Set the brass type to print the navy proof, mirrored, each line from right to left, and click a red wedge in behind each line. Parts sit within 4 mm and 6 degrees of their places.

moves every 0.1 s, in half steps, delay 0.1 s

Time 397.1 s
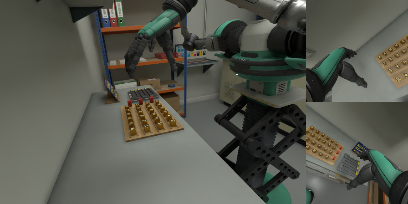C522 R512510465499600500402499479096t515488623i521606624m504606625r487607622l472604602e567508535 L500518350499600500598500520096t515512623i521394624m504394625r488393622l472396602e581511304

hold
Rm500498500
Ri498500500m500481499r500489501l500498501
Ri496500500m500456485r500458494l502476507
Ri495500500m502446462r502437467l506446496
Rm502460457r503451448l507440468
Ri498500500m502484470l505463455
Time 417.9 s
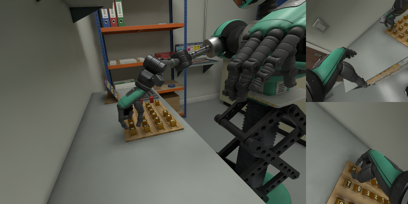C522 R476569365500600500404500474015t515526624i515568625m506543574r490541566l479539559e536527450 L546522311500600500598500520096t515512623i521394624m504394625r488393622l472396602e648500293

hold
hold
hold
Rt500504500i500495500
hold
Rt500504500i500495500
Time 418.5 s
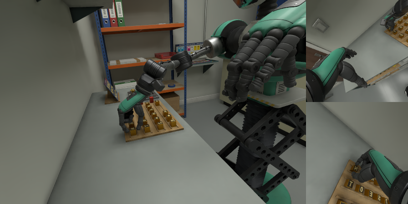C522 R476572365500600500404500474012t515528624i515566626m506543574r490541566l479539559e536528450 L546522311500600500598500520096t515512623i521394624m504394625r488393622l472396602e648500293

Rt500503500i500494500
Rt500503500
Rt500501500i500497499
Rt501508498i501492497m500500498r500500498l500500499
Rt502515496i503486495m500500497r500500497l500500497
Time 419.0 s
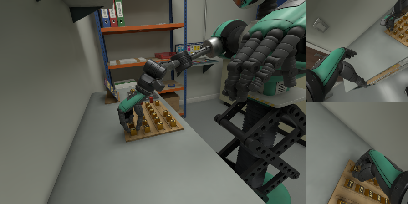C522 R476572365500600500404500474008t515529624i515561626m506543575r490541566l479539559e536528450 L546522311500600500598500520096t515512623i521394624m504394625r488393622l472396602e648500293

R500488500t502517494i503484494m500500497r500500497
R502466501t502517494i503484494m500500497r500500497l501501497
R500442504i502483494m500500497r500500497
R499430515t502516495m500500497r500500497l501501498
R497436537m500500497r500500497l500500498e484476535
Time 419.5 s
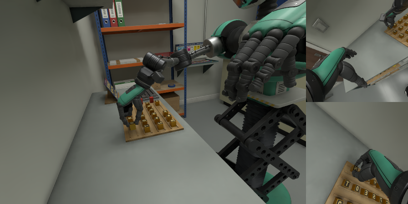C522 R476564366500600500404500474006t515531624i516561625m506544570r490540561l479540555e535526450 L546522311500600500598500520096t515512623i521394624m504394625r488393622l472396602e648500293

R491456568e482488565
R489478594m500500497r500501497l500500498e486502587
R487492606e492512597
R488498609500502500500m500500497r500501498l500501498e500512599
R489502612
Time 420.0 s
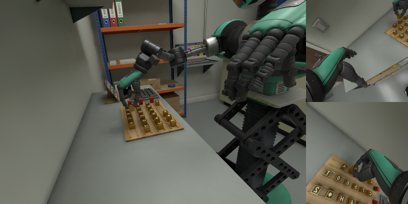C522 R474556386499600500404499474006t515531624i516560625m507544566r490541557l479541552e532524467 L546522312500600500598500520096t515512623i521394624m504394625r488393622l472396602e648500293

R488498609
R488500609m500501498r500501499
R488498609
R488500609e527496586
R488500609502500501500e530492584
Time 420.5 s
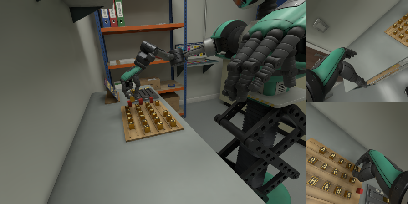C522 R471556414499600500403499474006t515531624i516560625m507545563r490542556l478541551e535527491 L546522311500600500598500520096t515512623i521394624m504394625r488393622l472396602e648500293

R488500609e535492579
R488500609e538494574
R488498609e540490571
R487500611e542488565
R488498609500502500500
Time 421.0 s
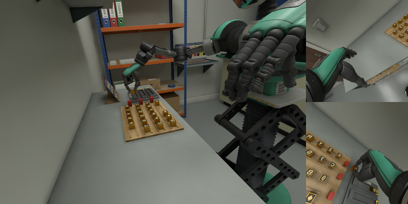C522 R468557442498600501403498475006t515531624i516560625m507545562r490542556l478541551e544525511 L546522311500600500598500520096t515512623i521394624m504394625r488393622l472396602e648500293

R488498609
R488500609
R489506603
R490514592
R494526567
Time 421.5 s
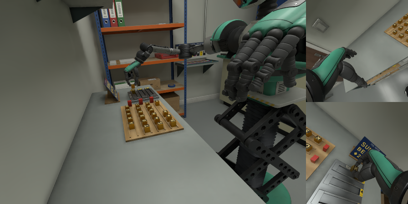C522 R464557469498600501403498475006t515531624i516560625m507545562r490542556l478541551e555522525 L546522312500600500598500520096t515512623i521394624m504394625r488393622l472396602e648499293

R497532537
R498528512
R499514502502500501500
hold
hold
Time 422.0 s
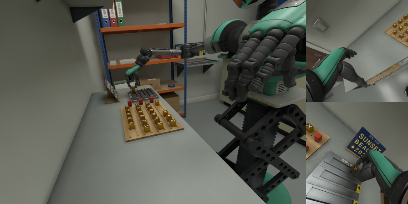C522 R464563476498600501403498475006t515531624i516560625m507545562r490542556l478541551e559522528 L546522311500600500598500520096t515512623i521394624m504394625r488393622l472396602e648499293

hold
hold
R499508497
R499518497500498500500
R500524500
R499522502500498500500
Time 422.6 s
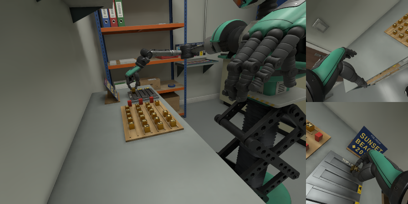C522 R463565476497600501403498475006t515531624i516560625m507545562r490542556l478541551e559523528 L546522311500600500598500520096t515512623i521394624m504394625r488393622l472396602e648499293

R501522503
R500520504
R500512504
hold
hold
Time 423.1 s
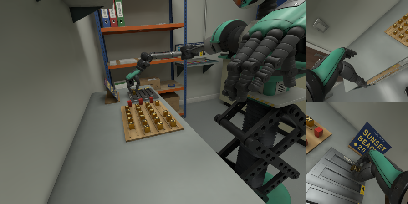C522 R463570476497600501403498474006t515531624i516560625m507545562r490542556l478541551e560524528 L546522311500600500598500520096t515512623i521394624m504394625r488393622l472396602e648499293

hold
R500500500t500508498i501492498
Rt500499500i500499500
Ri500501500
Rt500499500i500501500
Rt500499500i500502500
R500496500t500498500i500503500
R500476500t500496500i499504500
R501454494t500497500i499504500m500500502r500499502l500499501
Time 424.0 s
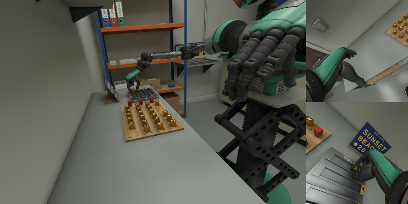C522 R463570476498600501403498474011t515528624i515564626m507545562r490542556l478541551e560524528 L546522312500600500598500520096t515512623i521394624m504394625r488393622l472396602e648499293

R507446474t500499500i500503500m500499505r500499504l500499503e490484497
R512452447m500499508
R519470417m500500505r500499506l501499505
R523486397498500499500m500500503
R526498387m500500502r500499504l500500503
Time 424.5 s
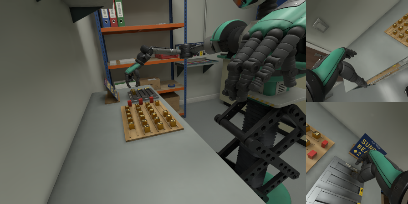C522 R465560467497600501403498474015t515526624i515568626m507544569r490541561l478540555e556522525 L546522312500600500598500520096t515512623i521394624m504394625r488393622l472396602e648500293

R525500389l500500502
R528502388501500498500t500499500m500500502r500500502l500500502e456514445
R526502387m499500502e455510440
R526500387m499500502
R526502387498500499500m500500502
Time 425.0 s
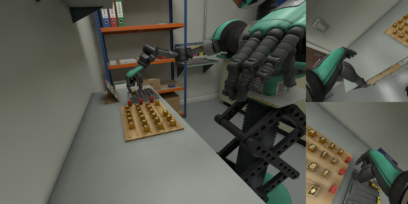C522 R472560438499600501403499474016t515525624i515568626m506543572r490540566l478539559e546526513 L546522312500600500598500520096t515512623i521394624m504394625r488393622l472396602e648500293

R526500387
R527502390
R525504398
R521506409e478502430
R515516438e488502451
